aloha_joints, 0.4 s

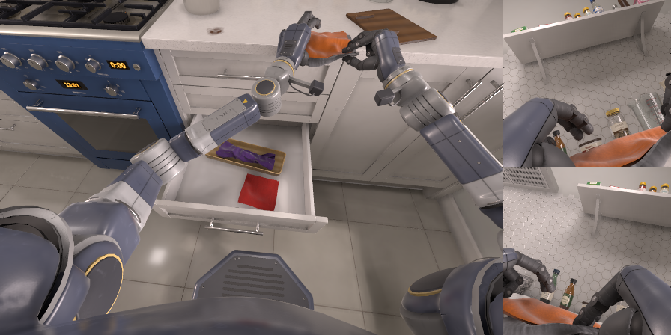R joints 62 71 -80 91 9 4 77, 649 -194 447, 72 56 -41, 48 4 88, 1, tips 13 33 125, 21 48 125, 9 51 127, -10 43 56, -22 42 51. L joints 6 61 -62 74 -41 -32 98, 693 -102 444, 80 -48 -36, -42 -2 -91, 65, tips 15 -6 125, 24 -85 126, 7 -87 126, -10 -40 66, -21 -39 60. Torso joints 333. Base. Head 6 57. Camera 103 6 703, 54 5 -84, 10 -100 0
[0.102, 1.069, -1.081, 1.291, -0.714, -0.557, 1.710, 0.67, 0.015, -0.006, 0.125, 0.024, -0.085, 0.126, 0.007, -0.087, 0.126, -0.010, -0.040, 0.066, -0.021, -0.039, 0.060, 1.088, 1.235, -1.396, 1.588, 0.151, 0.067, 1.338, 0.01, 0.013, 0.033, 0.125, 0.021, 0.048, 0.125, 0.009, 0.051, 0.127, -0.010, 0.043, 0.056, -0.022, 0.042, 0.051, 0.333, 0.000, 0.000, 0.000, 0.098, 0.999]

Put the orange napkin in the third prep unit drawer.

[0.089, 1.083, -1.085, 1.322, -0.661, -0.620, 1.656, 0.49, 0.015, -0.018, 0.125, 0.024, -0.078, 0.126, 0.006, -0.079, 0.126, -0.010, -0.040, 0.066, -0.021, -0.039, 0.059, 1.088, 1.235, -1.397, 1.588, 0.151, 0.067, 1.338, 0.00, 0.017, 0.057, 0.115, 0.020, 0.036, 0.120, 0.004, 0.037, 0.119, -0.010, 0.043, 0.056, -0.021, 0.042, 0.051, 0.333, 0.000, 0.000, 0.000, 0.098, 0.999]
